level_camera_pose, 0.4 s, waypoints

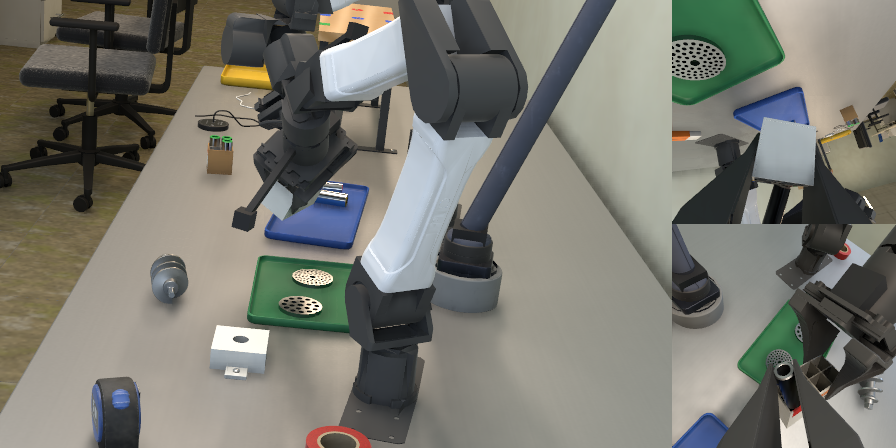R 34 383 1405, 23 65 -73, -69 -42 -59, 17. L -21 457 1358, 4 65 76, -80 -43 41, 41. Camera 565, 4 34 94, 99 -11 0
R508596601523565427431458441017 L495614589504565576420457541041

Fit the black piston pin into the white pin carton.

R507596601526565429425467443007 L495614590504565576420457541038
